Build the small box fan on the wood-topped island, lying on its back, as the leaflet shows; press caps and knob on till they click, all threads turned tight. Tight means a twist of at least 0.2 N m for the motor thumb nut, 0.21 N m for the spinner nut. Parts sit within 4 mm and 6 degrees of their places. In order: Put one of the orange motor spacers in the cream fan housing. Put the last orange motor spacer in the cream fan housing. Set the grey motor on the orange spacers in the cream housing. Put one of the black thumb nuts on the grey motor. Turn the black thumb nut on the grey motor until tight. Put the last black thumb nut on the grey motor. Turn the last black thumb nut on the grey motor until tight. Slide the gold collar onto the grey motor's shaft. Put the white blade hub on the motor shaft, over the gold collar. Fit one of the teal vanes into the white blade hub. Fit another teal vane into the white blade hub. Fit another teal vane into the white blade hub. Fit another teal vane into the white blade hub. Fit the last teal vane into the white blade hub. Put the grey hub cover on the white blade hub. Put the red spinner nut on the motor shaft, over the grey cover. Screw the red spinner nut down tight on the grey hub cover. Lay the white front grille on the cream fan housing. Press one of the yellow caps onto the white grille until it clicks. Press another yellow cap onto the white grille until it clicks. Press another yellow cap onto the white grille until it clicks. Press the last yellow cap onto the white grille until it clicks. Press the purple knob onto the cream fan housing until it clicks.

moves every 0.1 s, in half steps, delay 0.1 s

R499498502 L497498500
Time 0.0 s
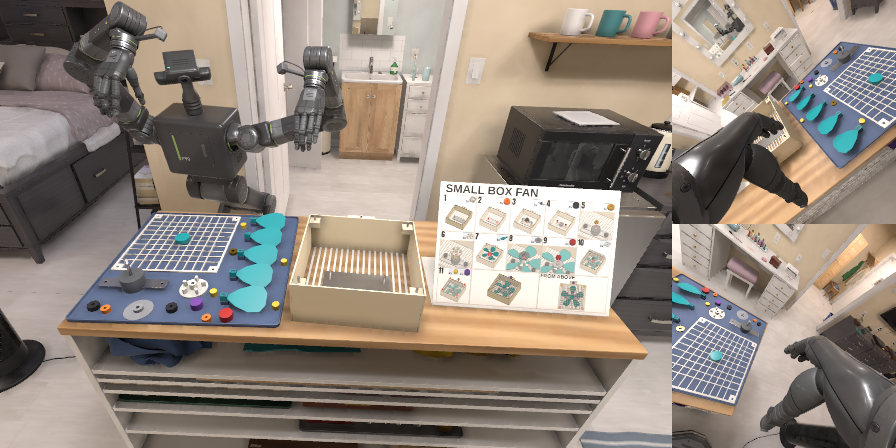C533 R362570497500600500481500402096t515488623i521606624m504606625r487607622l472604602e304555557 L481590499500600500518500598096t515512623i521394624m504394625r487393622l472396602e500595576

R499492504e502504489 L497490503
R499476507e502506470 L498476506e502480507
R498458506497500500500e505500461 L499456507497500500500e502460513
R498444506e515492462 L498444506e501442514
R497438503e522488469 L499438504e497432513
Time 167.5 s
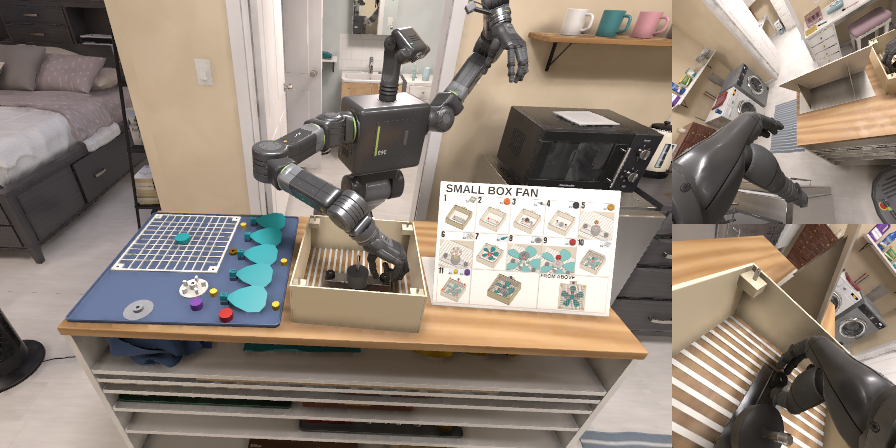C533 R536651423500600500600500509029t515525624i524569626m506569626r490540566l479539559e458599476 L626550540500600500460500592096t515512623i521394624m504394625r487393622l472396602e645540625

R499500502500376500500
R499502502500374500500e669500462
R500504503500382500500
R497502503499422502500
R496500505500466503500
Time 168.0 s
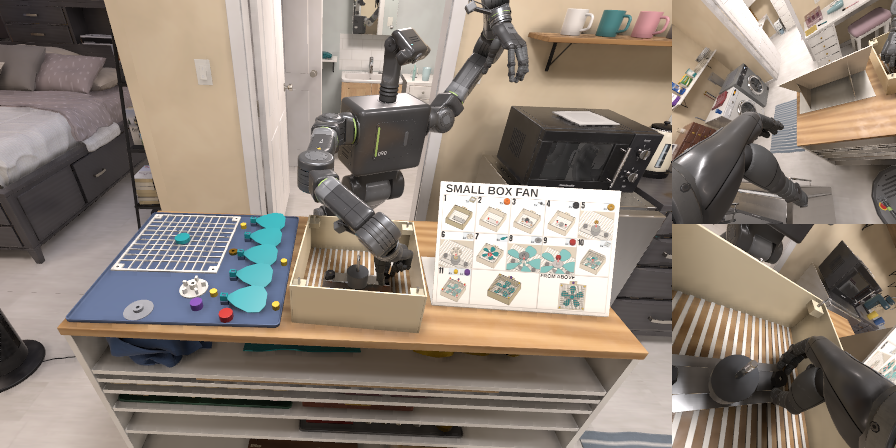C533 R537651422502600500547499588029t515525624i524569626m506569626r490540566l479539559e489601466 L626550540500600500460500592096t515512623i521394624m504394625r487393622l472396602e645540625

hold
hold
R497500503499500502500
R497500503t500504500i500494500m500495500
hold
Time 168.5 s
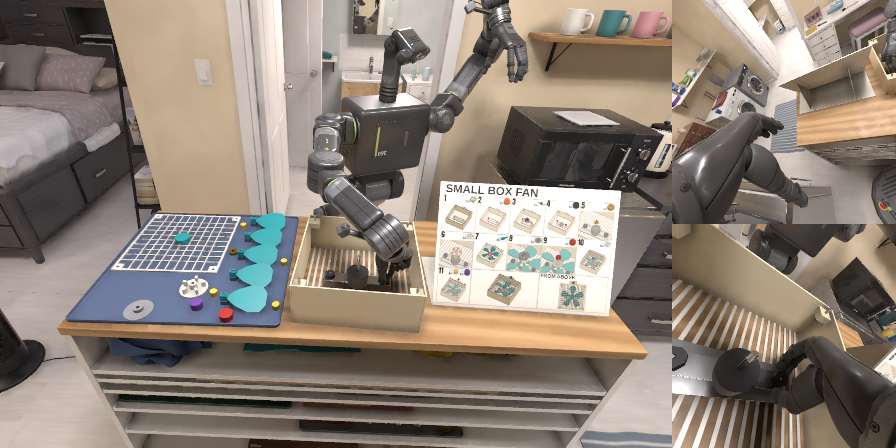C533 R537651422500600500540500592027t515526624i524568626m506568626r490540566l479539559e495601466 L626550540500600500460500592096t515512623i521394624m504394625r487393622l472396602e645540625

Rt500504500i500494500m500494500
Rt500504500i500494500m500494500
Rt500501500i500498499m500499499
Rt500505498i499497498m500498498r500500499l500500499
Rt501507498i499496498m500497498r500500497l500500497
hold
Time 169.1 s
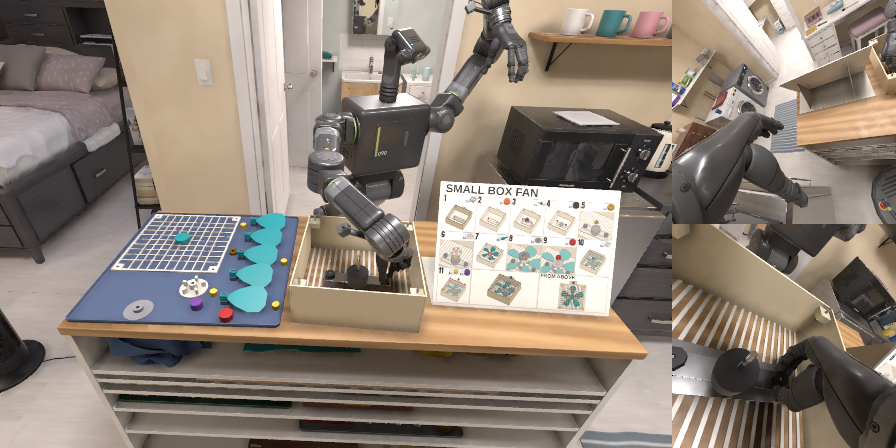C533 R537651422500600500540500592019t515529624i524563625m506564625r491540565l479540559e495601466 L626550540500600500460500592096t515512623i521394624m504394625r487393622l472396602e645540625

Rt500504499r500500497l500500498
Rr500500497l500500498
R496498505500524500500
R496500502500568500500r499501498l500501498
R496500502498606499500e374500517
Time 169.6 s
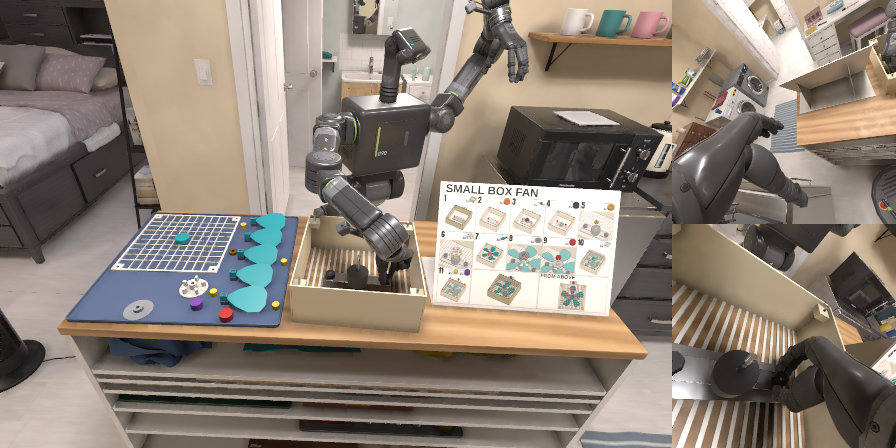C533 R537651423500600500549500587019t515529624i524563625m506564625r491540561l479540555e494601466 L626550540500600500460500592096t515512623i521394624m504394625r487393622l472396602e645540625

R495498503498624499500t501505499
R495498503500626497500t501506499m500496499r500501499l500500499
R496500502500624497500t502506499r500501498e389488541
R497500503500614497500m500495498l500500499e415474540
R496500505500602497500r500501498
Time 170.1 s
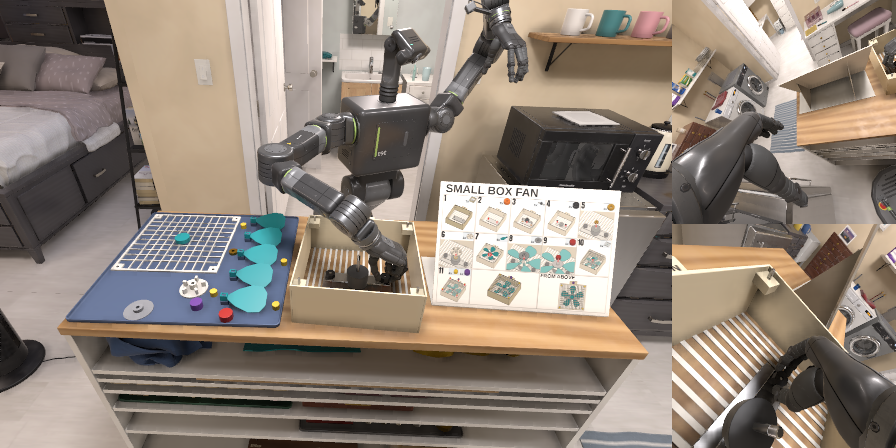C533 R537651423499600499600501507018t515530624i524563625m506564625r490541559l478541553e462600474 L626550540500600500460500592096t515512623i521394624m504394625r487393622l472396602e645540625

R496500505500592497500l501501499e463464524
R496500505498586499500
R496500505498582499500
R496500505500580500500
R496502505500584500500e516504490
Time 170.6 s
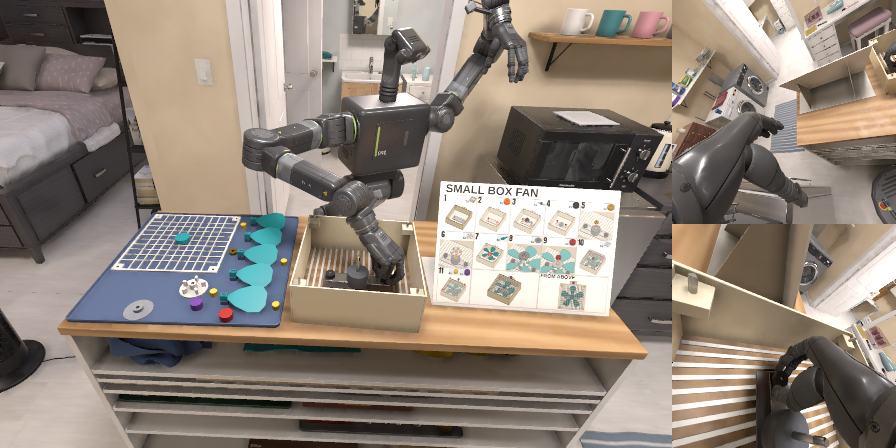C533 R536651423500600499579500438018t514530624i524563625m507564625r490542557l479542552e451592480 L626550540500600500460500592096t515512623i521394624m504394625r487393622l472396602e645540625

R497500503500590500500e528526480
R497500503498598499500e541538472
R497500503497608500500
R497500503499616502500
R497500503499588502500
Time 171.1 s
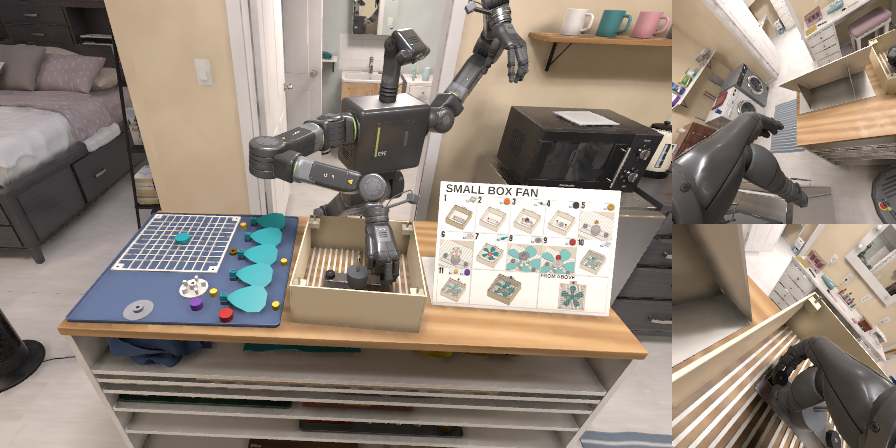C533 R536651423500600499511499401018t515530624i525564625m507564625r490542557l479542552e456596477 L626550540500600500460500592096t515512623i521394624m504394625r487393622l472396602e645540625

R497500503499546502500
hold
hold
hold
Rt501503499i499497499m500497499
